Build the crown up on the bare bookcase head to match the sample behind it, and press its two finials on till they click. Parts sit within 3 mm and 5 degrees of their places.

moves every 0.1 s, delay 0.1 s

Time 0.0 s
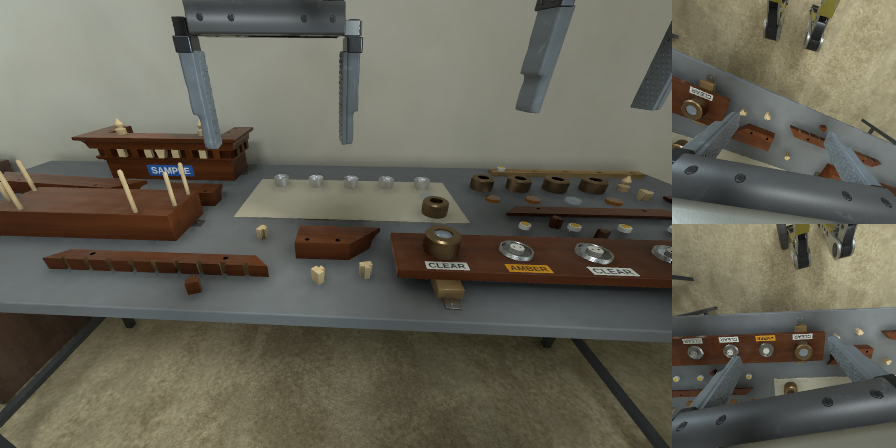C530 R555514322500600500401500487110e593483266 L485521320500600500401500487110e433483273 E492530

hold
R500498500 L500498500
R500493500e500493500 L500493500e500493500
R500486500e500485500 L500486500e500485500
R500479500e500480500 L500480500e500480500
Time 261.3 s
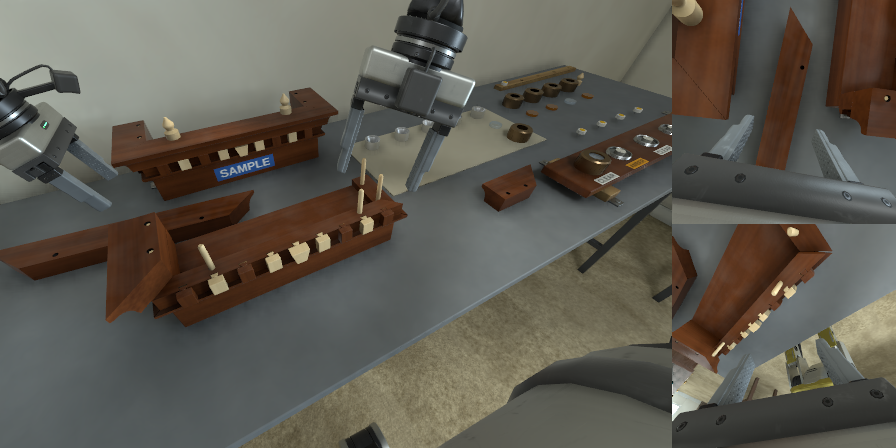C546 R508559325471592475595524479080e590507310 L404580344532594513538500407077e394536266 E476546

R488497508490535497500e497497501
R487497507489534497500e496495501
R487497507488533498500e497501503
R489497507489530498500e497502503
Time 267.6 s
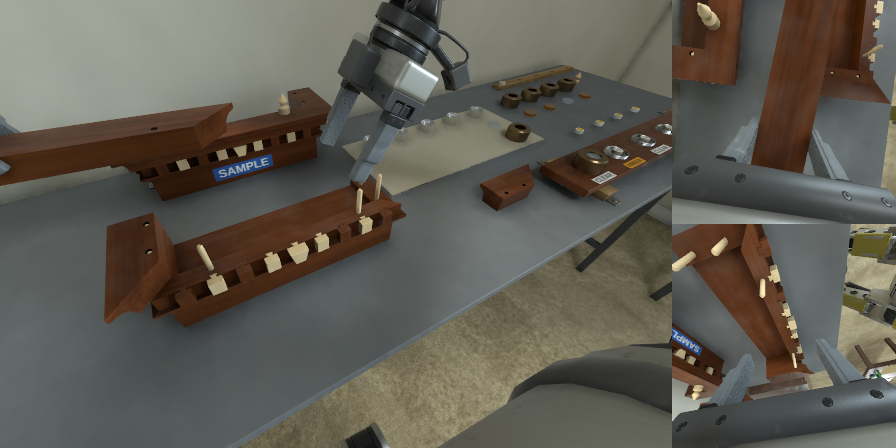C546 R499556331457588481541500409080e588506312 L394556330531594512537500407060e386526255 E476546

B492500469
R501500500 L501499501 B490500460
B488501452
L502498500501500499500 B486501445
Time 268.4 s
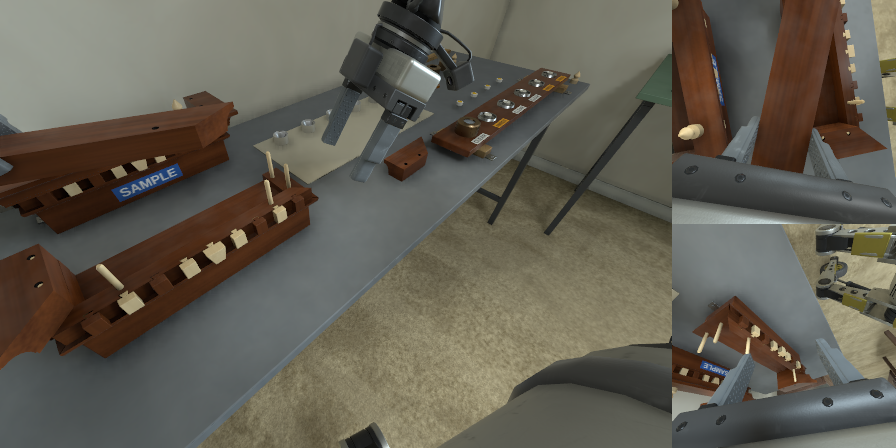C546 R499556331457588481540500408080e589506311 L395556331532594513537500407060e386526256 E476546

B481502422
B480502421
R500500500 B480501420
B480501421
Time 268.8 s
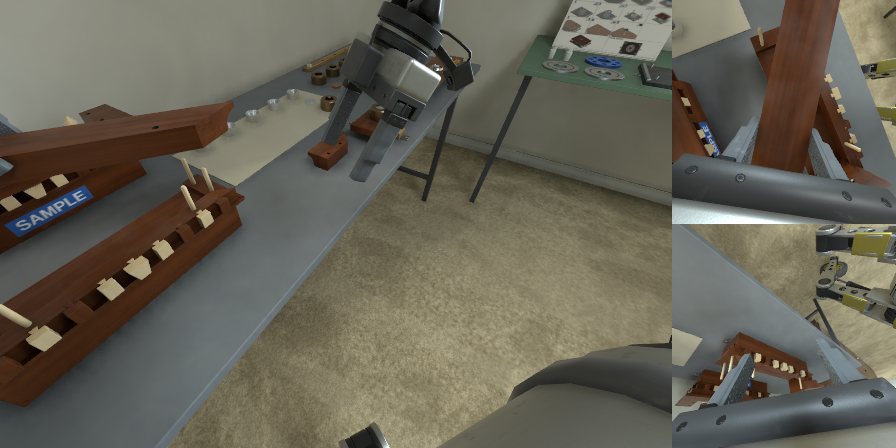C546 R499556331457588481540500408080e589506311 L395556331532594512537500407060e386526256 E476546

B480502422
B481502425
B482501429
B483501434
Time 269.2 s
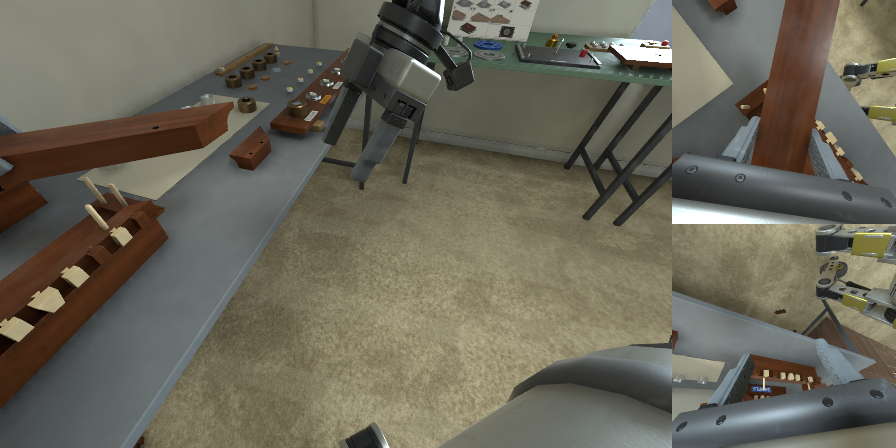C546 R499556331457588481540500408080e589506311 L395555331532594512537500407060e386526256 E476546

B485501439
B487501446
B488500453
R499500500 L499499500 B490500461
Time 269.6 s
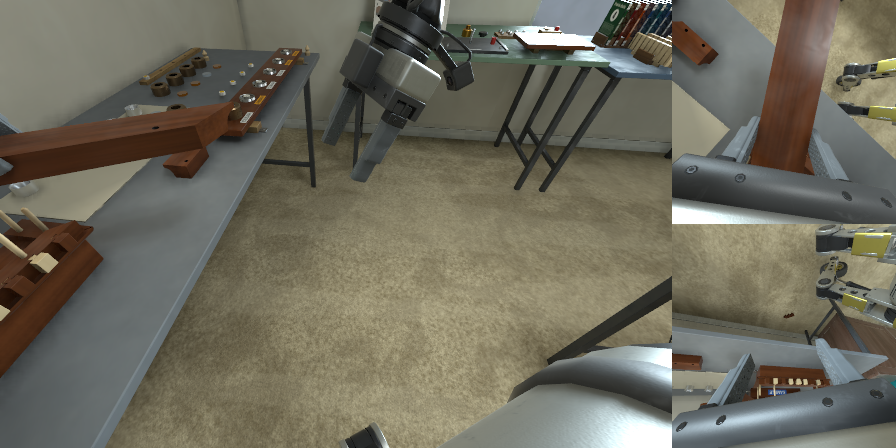C546 R499556331457588481540500408080e589506311 L395556331532594512537500407060e386526256 E476546

B492500469
L499499499 B495500478
B497500487
R499500500500499500500 L499499499
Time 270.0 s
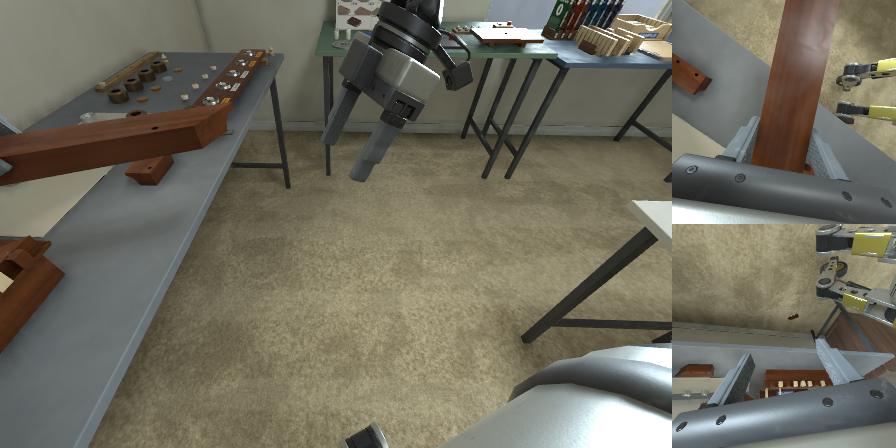C546 R499556331457588481540500408080e588506311 L394555331532594513537500407060e386526256 E476546

B500500496
B500500490
L501498500 B500500481
B500500474
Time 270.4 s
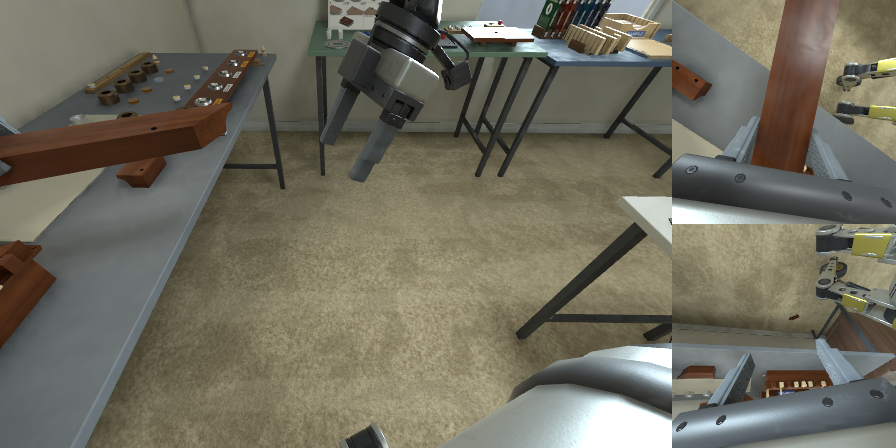C546 R499556331457588481541500409080e588506312 L394556330532594513537500407060e386526255 E476546

R501500500 L501498501 B500500468
B500500461
B500500455
R501500499 B500500449
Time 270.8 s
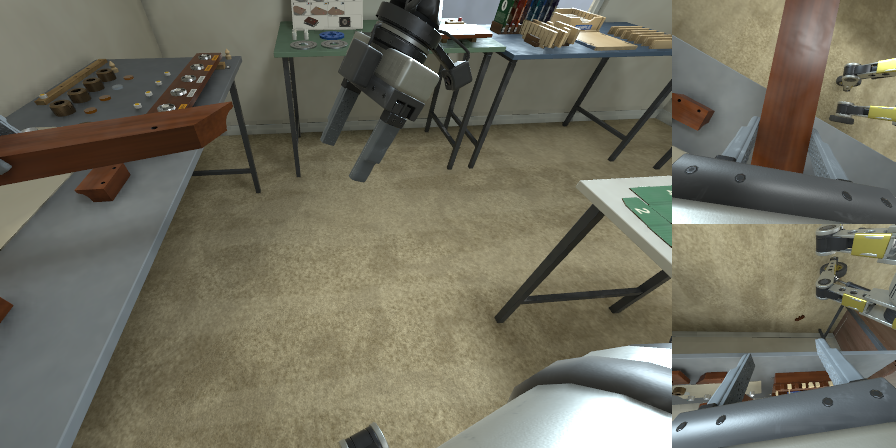C546 R499556331457588481541500409080e588506311 L394556331532594513537500407060e386526256 E476546

L501498500 B500500444
R501500500 B500500439
B500500435
L501499500 B500500431
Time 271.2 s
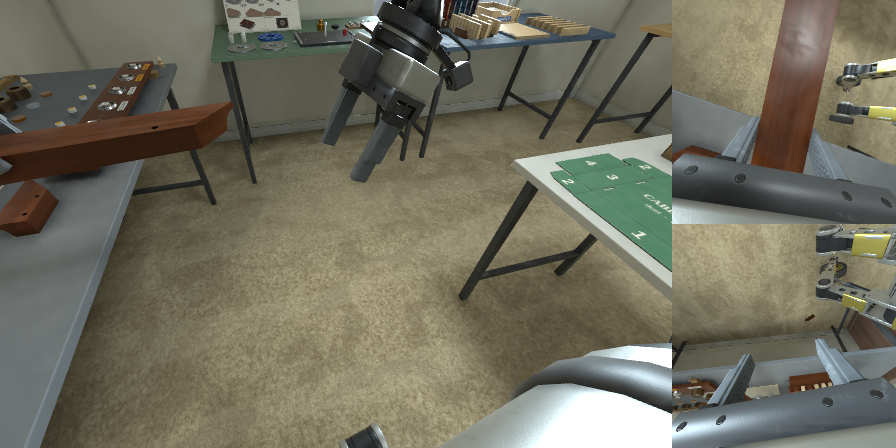C546 R499556331457588481541500409080e589506311 L394555331532594513537500407060e386526256 E476546

B500500427
B500500424
R501500500500501500500 B500500421
B500500419
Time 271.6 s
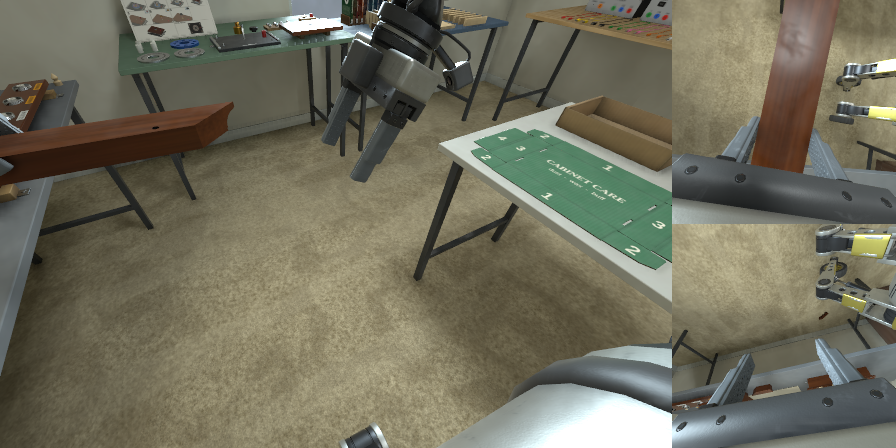C546 R499556331457588481540500408080e589506311 L395556331532594512537500407060e386526256 E476546

B500500418
B500500418
B500500417
B500500418
